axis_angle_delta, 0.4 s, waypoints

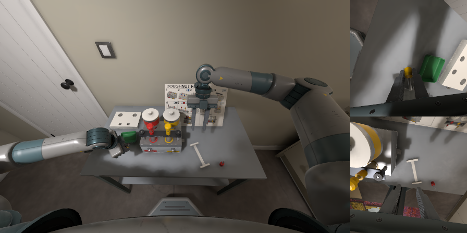R 479 -118 221, -34 1 -94, -2 -100 0, 45. L 447 291 62, 31 -2 -95, 81 54 25, 21. Base. Head 0 49. Camera 134 1 703, 66 0 -75, 0 -100 0

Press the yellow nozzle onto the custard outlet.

right position: -7.9 -11.7 -7.2; rotation: 0.01 1.00 0.01 18.0
left position: -2.9 -7.7 -1.4; rotation: 0.32 -0.03 -0.95 28.6; gripper: 0.0
base: 0.0 0.0 0.0
head: -0.1 -0.1
